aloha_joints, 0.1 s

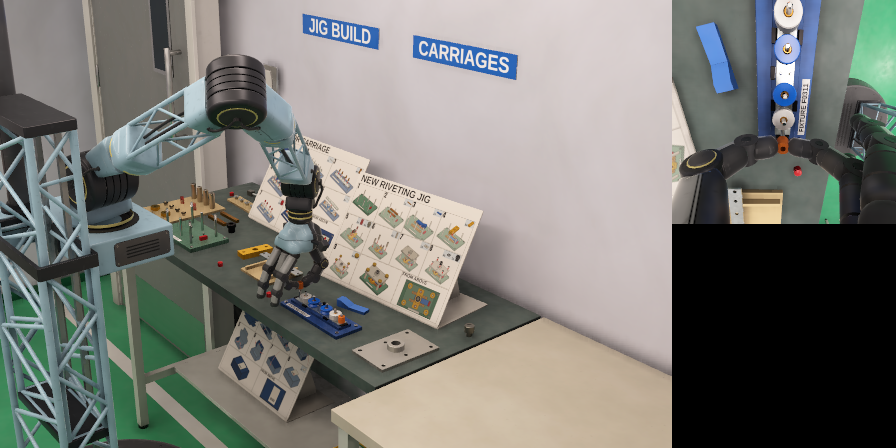R joints 80 57 63 133 -78 51 -139, 459 -223 53, -4 -1 -100, -100 3 4, 10, tips 0 -19 157, 30 94 176, 0 14 160, -30 94 176. Torso joints 528. Base. Camera -752 -1840 1011, 59 72 -36, 77 -64 0
[1.400, 0.995, 1.097, 2.313, -1.359, 0.898, -2.421, 0.06, 0.000, -0.019, 0.157, 0.030, 0.094, 0.176, 0.000, 0.014, 0.160, -0.030, 0.094, 0.176, 0.528, 0.000, 0.000, 0.000]

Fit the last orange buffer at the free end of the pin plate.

[1.396, 1.001, 1.083, 2.315, -1.375, 0.891, -2.413, 0.00, 0.000, -0.014, 0.155, 0.030, 0.094, 0.176, 0.000, 0.006, 0.156, -0.030, 0.094, 0.177, 0.528, 0.000, 0.000, 0.000]
